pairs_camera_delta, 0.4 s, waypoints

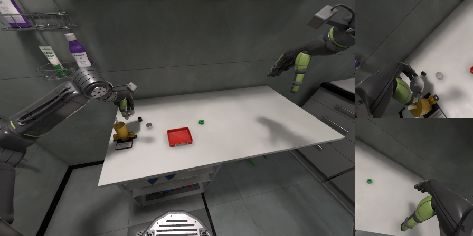R 355 -126 401, 0 73 69, -2 -69 73, 96, tips 15 -12 123, 21 106 124, 4 106 125, -13 107 122, -28 104 102. L -222 -27 538, 0 73 69, 0 69 -73, 41, tips 15 -17 124, 24 -74 126, 7 -72 125, -10 -41 57, -22 -42 51. Camera 492, 0 -72 -69

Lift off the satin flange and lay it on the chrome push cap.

R: position x=+0 y=+0 z=+0 rotation rx=+0.0 ry=+0.1 rz=+0.1 | L: position x=+39 y=+23 z=+72 rotation rx=+0.4 ry=+0.0 rz=+0.1 grip=-15 thumb thumb_x=+2 thumb_y=-16 thumb_z=-3 index index_x=-1 index_y=+9 index_z=-2 middle middle_x=+0 middle_y=+8 middle_z=-2 ring ring_x=+0 ring_y=+0 ring_z=+0 little little_x=+0 little_y=+0 little_z=+0
